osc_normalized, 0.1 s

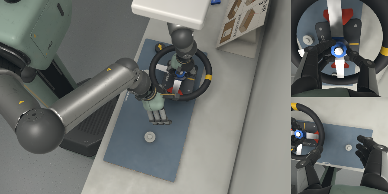R 560 -93 267, 33 10 -94, 24 -97 -2, 89, tips 0 -54 145, 23 53 147, 0 52 147, -23 53 147. L 569 121 152, -3 8 -100, 99 -10 -4, 38, tips 0 26 144, 23 -18 145, 0 -29 146, -23 -17 144. Base. Camera 657 -436 1283, -16 33 -93, 94 32 -5

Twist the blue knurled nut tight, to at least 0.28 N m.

[0.000, 0.000, 0.000, 0.000, 0.000, 0.000, -0.42, 0.000, 0.000, 0.000, 0.000, 0.000, 0.000, 0.000, 0.000, 0.000, 0.000, 0.000, 0.000, 0.000, 0.000, 0.000, 0.006, -0.001, -0.107, 0.63, 0.000, 0.000, 0.000, 0.000, 0.008, -0.005, 0.000, 0.000, 0.000, 0.000, -0.009, 0.007, 0.000, 0.000, 0.000]
